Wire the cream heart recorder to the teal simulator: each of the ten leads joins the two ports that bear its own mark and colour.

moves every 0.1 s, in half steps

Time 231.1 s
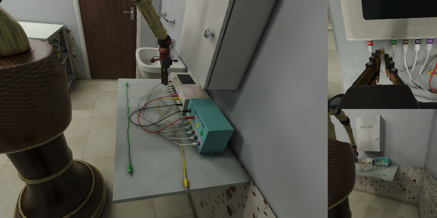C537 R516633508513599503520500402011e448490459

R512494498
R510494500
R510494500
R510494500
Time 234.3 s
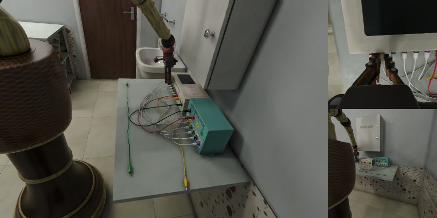C537 R522632509514599502519499402011e449494459

hold
hold
hold
hold
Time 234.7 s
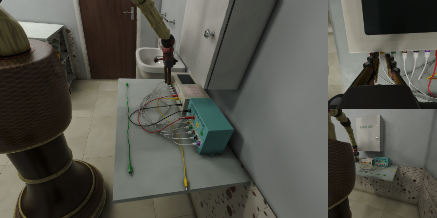C537 R522632509514599502519499402019e449494459

hold
hold
R485472494501496502500
R465452492501490502515
R427446495500464500500
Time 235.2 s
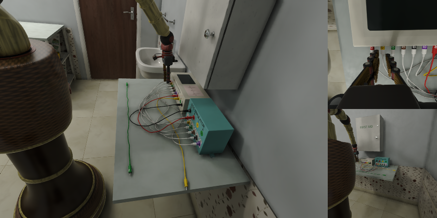C537 R518627509514599503524500403019e448488458

R387466497500436500500
R362484502500416500500
R358498502500410500500
R358508502498408501500
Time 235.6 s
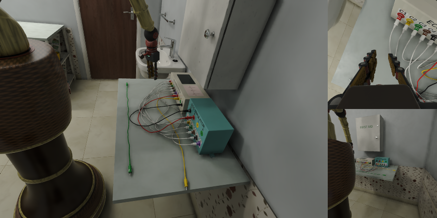C537 R494624509511599509567499426034e438472459

R359512501498408501500
R358512502500410503500
R359514501500412503500
R373512500501420502500
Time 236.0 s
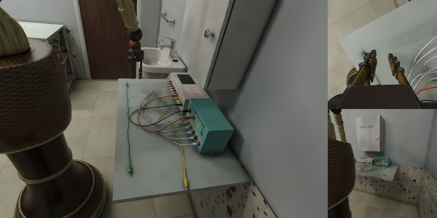C537 R466627510504599513598499479034e428467462

R392508500501430502500
R420506500501448502500
R447502502501464502500
R474500500501482502500
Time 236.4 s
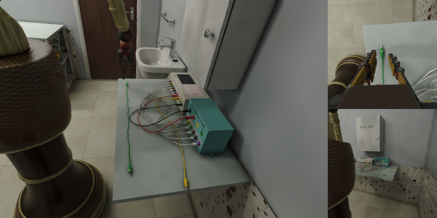C537 R449629511498599514598499519034e421466464

hold
hold
hold
hold
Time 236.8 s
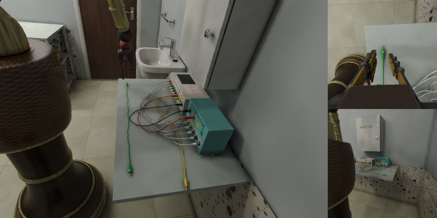C537 R448629511498599514598500520034e421466464

R499514493500500500485
R501530489
R501546486
R504546489
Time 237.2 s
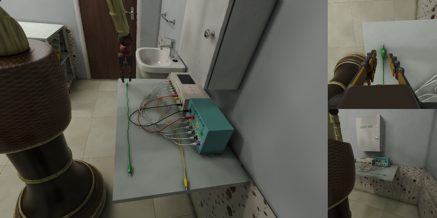C537 R449636509497599514598500520031e422471465

R501542492
R501532494
R499522496
R499516496500500500500
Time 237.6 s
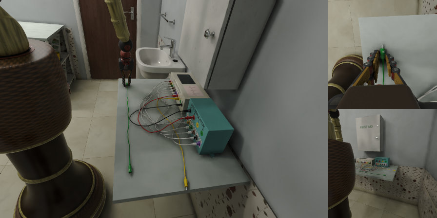C537 R449643509497599514598500520019e424478466

R499506498
R499502498500500500481
hold
hold
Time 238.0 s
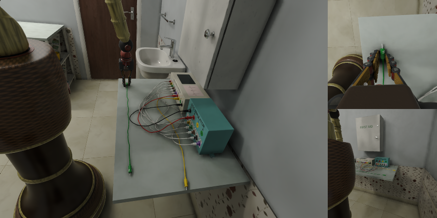C537 R449643509497599513598500520019e424478467

hold
hold
R500502497
hold
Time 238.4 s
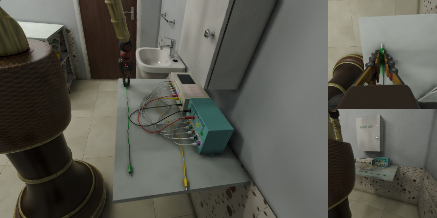C537 R449643509497599513598501520011e424478467

hold
hold
hold
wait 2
R504474492502500499500
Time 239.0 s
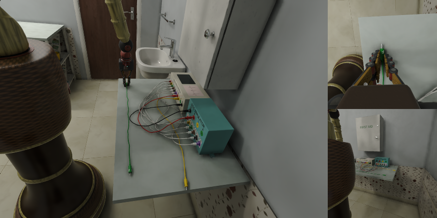C537 R449643509497599513598501520011e424478467

R512446483502506499500
R535418464502520499500
R559414442500536500500
R584430426498552501500
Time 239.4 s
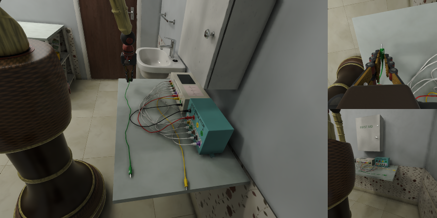C537 R455630503500599515600499507011e425467459

R601454418498562501500
R610478413498568501500
R614490412498572501500
R614498409498572501500
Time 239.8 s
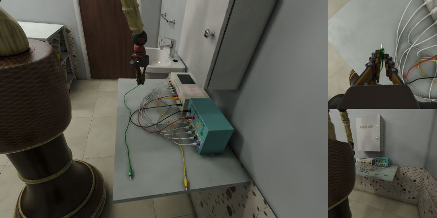C537 R476624487504599513593501463011e436462448

R614498409499572498500
R613500408499572498500
R613498411499572498500
R613500411497572500500
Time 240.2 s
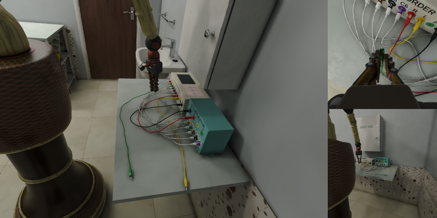C537 R502625467510599509559501420011e447464438

R608500414497568500500
R596504427499558498500
R580508443499546498500
R561516464499530498500
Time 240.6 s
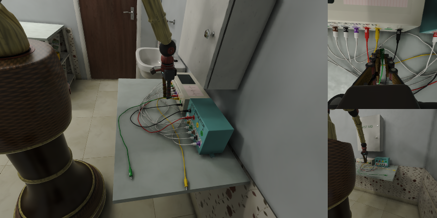C537 R520626454512599504526501403011e456470430

R545522482499518498500
R532526495
R524524501
R511514501
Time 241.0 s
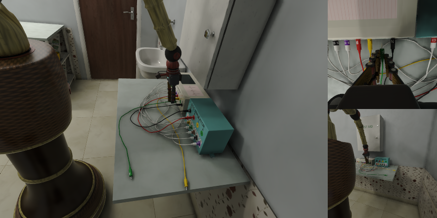C537 R526632453512599503521500402011e460477429

hold
hold
hold
R497498500
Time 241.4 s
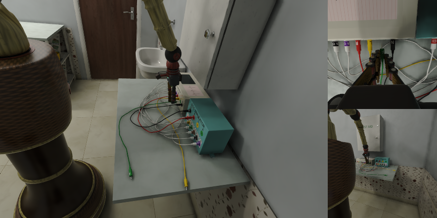C537 R527632453513599503521500402011e460478429

hold
hold
R498498501
hold
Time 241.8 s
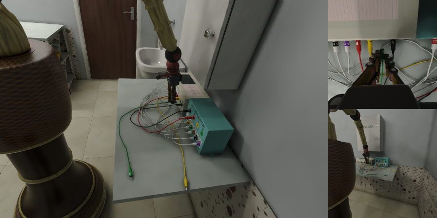C537 R527632453513599503521500402011e460478429

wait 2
R500496500
R504496502500502500500
R507496502
R510496502
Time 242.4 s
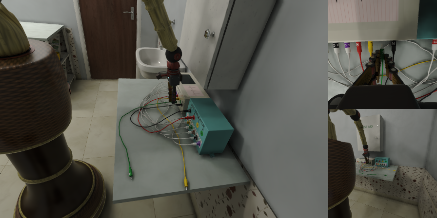C537 R527632454513599503520500402011e460479429

R508496501
R508496501
R508494501
R508494501
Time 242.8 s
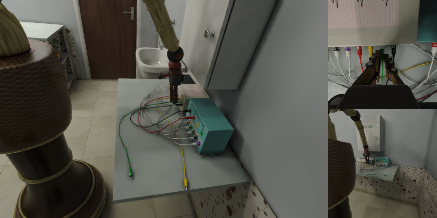C537 R529633454512599502520500402011e461480429

R511494501500500497500
R515494503
R518494503
R517492505502500499500
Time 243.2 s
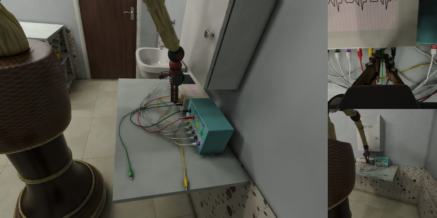C537 R531632454513599502520500402011e461481429

R514492504502500496500
R514490504
R517488505
R521486506502498493500
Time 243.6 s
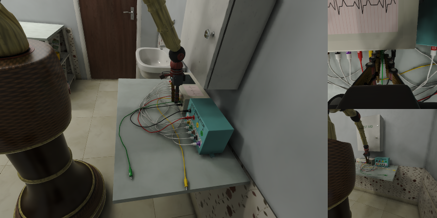C537 R532632454513599502520500402011e461481429

R521484506
hold
hold
R501494502500500497500
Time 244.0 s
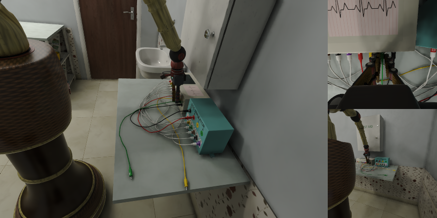C537 R533632455514599503521500402011e461481429

R493500498500500500500
R490502498
hold
hold
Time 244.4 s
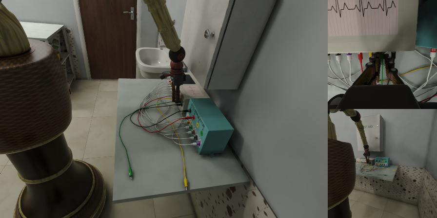C537 R533632455515599503521500402011e461481429

R497496500500500500500
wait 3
R497496500500500500510
R497496500500500500509
hold
hold
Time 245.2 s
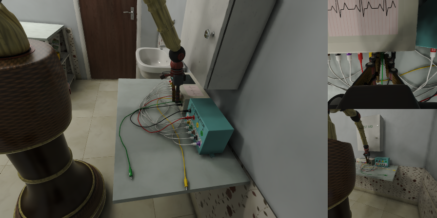C537 R533632455514599502521499402011e461481430

hold
hold
hold
hold
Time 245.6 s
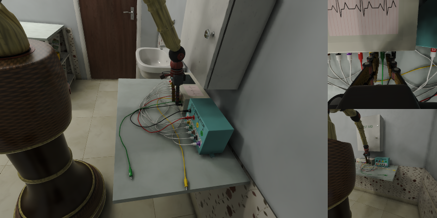C537 R532632455514599503521500402021e461481430

hold
hold
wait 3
R497494497500500503500
hold
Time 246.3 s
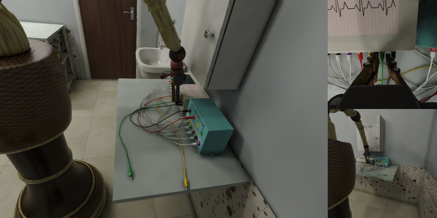C537 R532632455513599502520500402020e461481429

hold
hold
R488472494
R473448483500504500515
